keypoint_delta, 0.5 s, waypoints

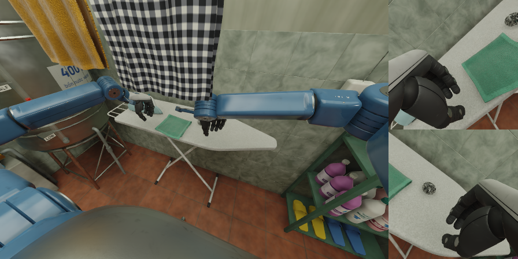R 76 470 536, 4 100 9, 38 -10 92, 22, tips 21 44 177, 30 88 178, 6 88 178, -18 89 173, -39 92 155. L -295 478 681, -1 100 9, -47 8 -88, 27, tips 22 -42 177, 30 -90 178, 6 -91 178, -18 -92 173, -39 -94 155. Camera 1459, 0 66 76, 100 0 0

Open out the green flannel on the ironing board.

R500500500498501496502500504t500500499i500501500m500500500r500500500l500500500 L503519506501500495516500497t500500500i500500501m500500500r500501500l500500500
